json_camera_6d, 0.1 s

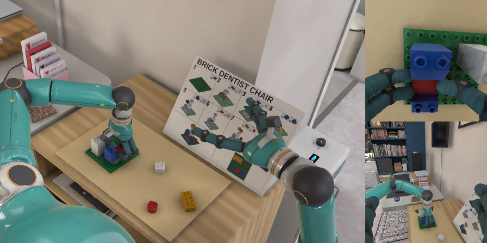R 92 -5 976, -62 -52 59, 79 -38 49, 126, tips 0 -75 146, 12 74 147, -12 74 147. L -208 99 1510, -15 71 69, -74 -54 40, 25, tips 0 21 129, 12 -22 130, -12 -22 130. Base. Camera 1140, 9 -74 -67
{"right": {"position": [0.092, -0.005, 0.976], "rotation": [0.031, -0.768, -0.640, 0.787, -0.376, 0.489], "gripper": 0.126, "thumb": [0.000, -0.075, 0.146], "index": [0.012, 0.074, 0.147], "middle": [-0.012, 0.074, 0.147]}, "left": {"position": [-0.208, 0.099, 1.510], "rotation": [-0.659, 0.450, -0.603, -0.738, -0.545, 0.399], "gripper": 0.025, "thumb": [0.000, 0.021, 0.129], "index": [0.012, -0.022, 0.130], "middle": [-0.012, -0.022, 0.130]}, "base": [0.000, 0.000, 0.000]}

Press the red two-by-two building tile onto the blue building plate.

{"right": {"position": [0.092, -0.005, 0.976], "rotation": [0.031, -0.769, -0.639, 0.787, -0.375, 0.490], "gripper": 0.126, "thumb": [0.000, -0.075, 0.146], "index": [0.012, 0.074, 0.147], "middle": [-0.012, 0.074, 0.147]}, "left": {"position": [-0.210, 0.106, 1.517], "rotation": [-0.656, 0.447, -0.608, -0.739, -0.544, 0.397], "gripper": 0.010, "thumb": [0.000, 0.005, 0.119], "index": [0.012, -0.009, 0.126], "middle": [-0.012, -0.009, 0.124]}, "base": [0.000, 0.000, 0.000]}
